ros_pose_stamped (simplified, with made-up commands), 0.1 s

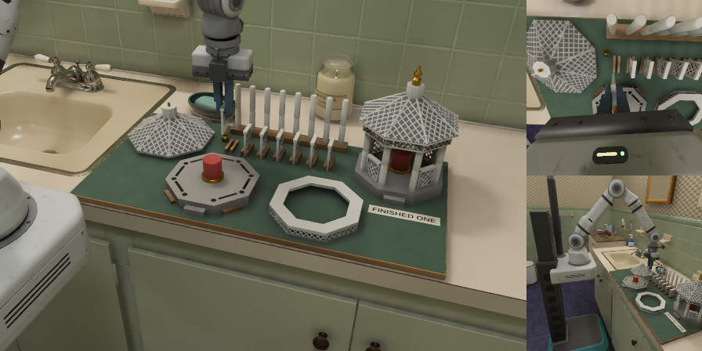R 540 -172 927, 0 0 -100, 16 -99 0, 8. Base. Camera -342 -560 1413, 78 27 -56, 34 -94 2
pose: {position: {x: 0.5397, y: -0.1720, z: 0.9266}, orientation: {x: 0.997, y: 0.083, z: 0.000, w: 0.001}}
gripper: {position: 0.0075}
base: {forward: 0.0000, left: 0.0000, turn_left: 0.000}

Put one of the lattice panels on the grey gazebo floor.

pose: {position: {x: 0.4885, y: -0.1648, z: 0.9417}, orientation: {x: 0.983, y: 0.183, z: 0.001, w: 0.001}}
gripper: {position: 0.0067}
base: {forward: 0.0001, left: 0.0000, turn_left: 0.000}
